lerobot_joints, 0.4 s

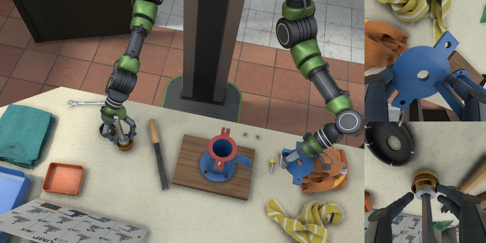R joints 5 -7 82 -29 -34 -101, 524 -249 57, 39 26 -88, -56 83 0, 45, tips 0 -31 145, 12 31 147, -12 31 147. L joints 31 15 76 52 -91 89, 551 370 161, 12 -17 -98, 48 -85 20, 66, tips 0 43 143, 12 -41 145, -12 -39 145. Torso joints 831. Camera 1038 64 1277, -45 -8 -89, -18 98 1
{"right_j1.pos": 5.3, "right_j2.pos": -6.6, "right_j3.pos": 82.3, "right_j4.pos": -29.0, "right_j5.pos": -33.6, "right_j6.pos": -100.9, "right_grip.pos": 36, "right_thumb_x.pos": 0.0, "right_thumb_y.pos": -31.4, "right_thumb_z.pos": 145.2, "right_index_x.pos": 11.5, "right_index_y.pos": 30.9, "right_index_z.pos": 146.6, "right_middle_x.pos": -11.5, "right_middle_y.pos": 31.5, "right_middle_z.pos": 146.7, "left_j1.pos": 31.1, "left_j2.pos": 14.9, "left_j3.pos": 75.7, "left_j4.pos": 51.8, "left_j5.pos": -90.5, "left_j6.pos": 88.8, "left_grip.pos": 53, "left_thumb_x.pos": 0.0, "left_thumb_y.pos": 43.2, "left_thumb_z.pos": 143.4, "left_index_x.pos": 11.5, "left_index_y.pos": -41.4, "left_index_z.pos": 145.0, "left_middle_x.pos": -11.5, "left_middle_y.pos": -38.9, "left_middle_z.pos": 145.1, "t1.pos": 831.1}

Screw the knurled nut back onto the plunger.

{"right_j1.pos": 7.8, "right_j2.pos": -6.2, "right_j3.pos": 82.0, "right_j4.pos": -18.9, "right_j5.pos": -30.6, "right_j6.pos": -115.5, "right_grip.pos": 29, "right_thumb_x.pos": 0.0, "right_thumb_y.pos": -27.5, "right_thumb_z.pos": 145.2, "right_index_x.pos": 11.5, "right_index_y.pos": 26.4, "right_index_z.pos": 146.6, "right_middle_x.pos": -11.5, "right_middle_y.pos": 26.9, "right_middle_z.pos": 146.8, "left_j1.pos": 31.1, "left_j2.pos": 14.8, "left_j3.pos": 76.1, "left_j4.pos": 51.8, "left_j5.pos": -90.7, "left_j6.pos": 89.0, "left_grip.pos": 41, "left_thumb_x.pos": 0.0, "left_thumb_y.pos": 14.1, "left_thumb_z.pos": 137.3, "left_index_x.pos": 11.5, "left_index_y.pos": -20.6, "left_index_z.pos": 142.7, "left_middle_x.pos": -11.5, "left_middle_y.pos": -23.4, "left_middle_z.pos": 143.5, "t1.pos": 831.4}
